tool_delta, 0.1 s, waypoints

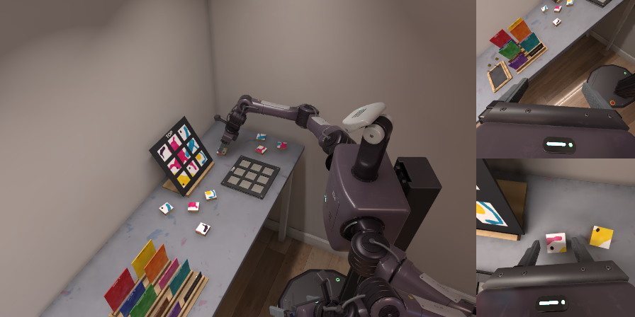R -110 1126 1308, -41 91 10, 24 0 97, 64. L 121 893 385, -47 73 49, 87 32 37, 110. Base. Camera 1180, -2 68 73, 100 3 0

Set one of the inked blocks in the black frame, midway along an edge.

R500500500500500500500 L500500500500500500500
